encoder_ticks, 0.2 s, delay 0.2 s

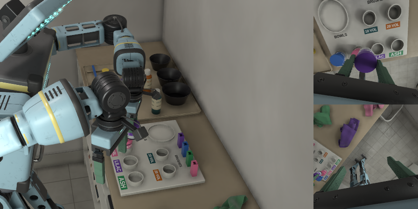R joints 8 120 26 102 -56 102 -132, 340 -439 441, 0 0 -100, -42 -91 0, 110. L joints 105 25 -97 108 90 -84 70, 403 66 164, 1 0 -100, -23 -97 0, 54. Torso joints 500. Base. Camera 369 -1248 1194, 7 81 -58, 100 -6 4
2141,3414,2341,3205,1416,3210,550,110,3240,2333,946,3281,3073,1095,2844,54,500,0,0,2048

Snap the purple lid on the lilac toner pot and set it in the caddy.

2146,3414,2342,3206,1417,3212,552,110,3200,2226,905,3221,3021,1142,2900,44,499,0,0,2048
